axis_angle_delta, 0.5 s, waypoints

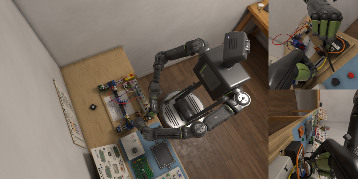R 543 14 85, 75 21 -63, -15 98 15, 0, tips 14 41 126, 16 53 126, 6 44 68, -10 42 60, -22 41 54. L 631 48 80, 15 -1 -99, 10 99 0, 0, tips 15 -40 125, 17 -51 125, 6 -44 64, -10 -42 57, -21 -41 52. Base. Camera 816 264 1424, -19 -33 -92, -90 43 3

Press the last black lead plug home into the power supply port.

right position: -0.1 0.1 -0.4; thumb: 0.1 0.8 -0.3; index: 0.1 -0.9 -0.3; middle: 0.0 0.0 0.0; ring: 0.0 0.0 -0.1; little: 0.1 0.0 -0.1
left position: 0.0 0.0 0.0; thumb: 0.0 -1.0 -0.3; index: 0.1 0.9 -0.3; middle: 0.0 0.0 0.0; ring: 0.0 0.0 0.0; little: 0.0 0.1 0.0
base: 0.0 0.0 0.0
